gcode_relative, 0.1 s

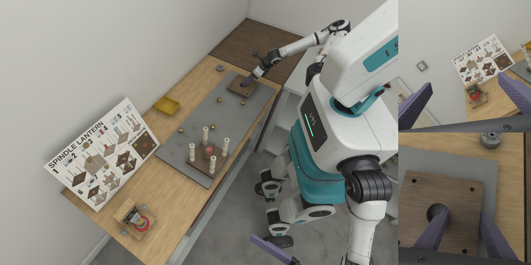R 243 -586 38, 37 -25 -90, -56 -83 0, 58. L 418 418 315, 83 -55 -7, -53 -75 -40, 128. Base. Camera 553 500 1012, -1 -58 -82, -100 0 2

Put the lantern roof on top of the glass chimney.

T1 G91 G1 X0.0 Y0.0 Z0.0 A0.0 B0.0 C0.0 S31.2
